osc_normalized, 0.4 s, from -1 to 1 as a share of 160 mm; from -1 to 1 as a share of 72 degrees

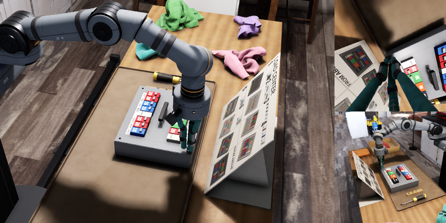R 720 -28 935, 0 0 -100, -96 -28 0, 10. Base. Camera 836 -934 1837, -15 75 -65, 97 22 3

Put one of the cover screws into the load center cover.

[0.001, -0.003, -0.012, 0.000, 0.000, 0.000, 0.90, 0.000, 0.000, 0.000]
